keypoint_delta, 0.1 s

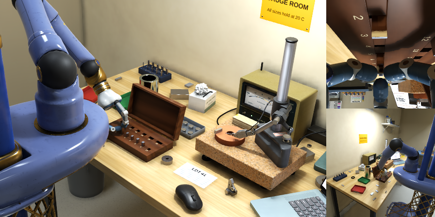R -113 889 1452, 51 71 -49, 86 -37 35, 8, tips 0 -13 132, 12 6 133, -8 5 131. Base. Camera 942, 2 48 87, 100 -3 0

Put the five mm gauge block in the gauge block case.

R500500500496501499504498502t500499500i501501500m500500500
